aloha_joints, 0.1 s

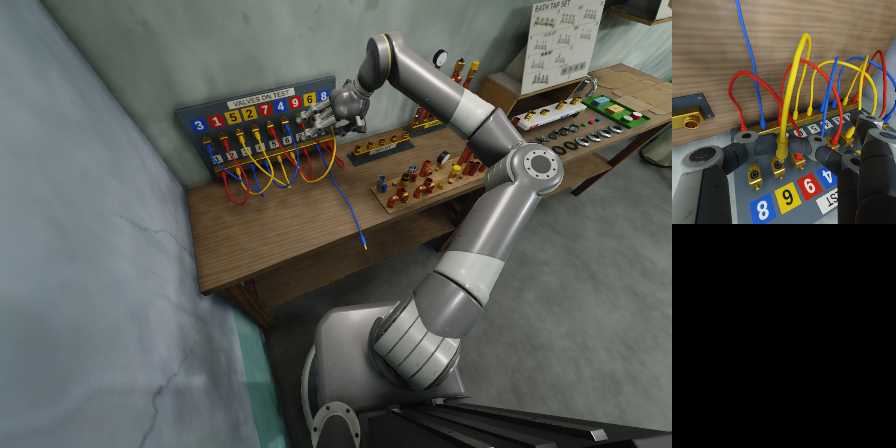R joints 52 73 104 90 -87 88 -85, 691 92 213, 24 47 -85, -26 88 41, 8, tips 0 -19 157, 30 95 177, 0 13 159, -30 99 175. Torso joints 634. Base. Camera 11 148 692, 56 -6 -83, -11 -99 0
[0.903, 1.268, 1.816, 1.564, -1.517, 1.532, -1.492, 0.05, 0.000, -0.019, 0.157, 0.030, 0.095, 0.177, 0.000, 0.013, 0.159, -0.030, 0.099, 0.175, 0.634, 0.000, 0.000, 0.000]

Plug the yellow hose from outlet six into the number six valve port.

[0.838, 1.286, 1.778, 1.482, -1.528, 1.517, -1.545, 0.00, 0.000, -0.007, 0.151, 0.030, 0.094, 0.177, 0.000, -0.005, 0.148, -0.030, 0.099, 0.175, 0.636, 0.000, 0.000, 0.000]
